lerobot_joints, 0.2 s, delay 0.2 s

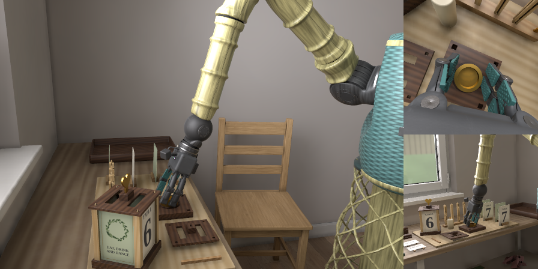R joints 136 19 -20 117 -4 9 5, 663 -537 813, 38 -20 -91, -47 -88 0, 55. Torso joints 602. Base. Camera 1324 176 1275, -73 -63 -26, -66 75 3
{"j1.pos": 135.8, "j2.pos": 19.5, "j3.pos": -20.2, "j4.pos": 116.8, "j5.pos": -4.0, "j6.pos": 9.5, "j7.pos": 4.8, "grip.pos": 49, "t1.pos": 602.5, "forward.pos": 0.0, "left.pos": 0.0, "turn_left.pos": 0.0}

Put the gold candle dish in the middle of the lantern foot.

{"j1.pos": 135.8, "j2.pos": 19.5, "j3.pos": -20.1, "j4.pos": 116.8, "j5.pos": -4.0, "j6.pos": 9.5, "j7.pos": 4.8, "grip.pos": 61, "t1.pos": 602.4, "forward.pos": -0.1, "left.pos": 0.0, "turn_left.pos": 0.0}
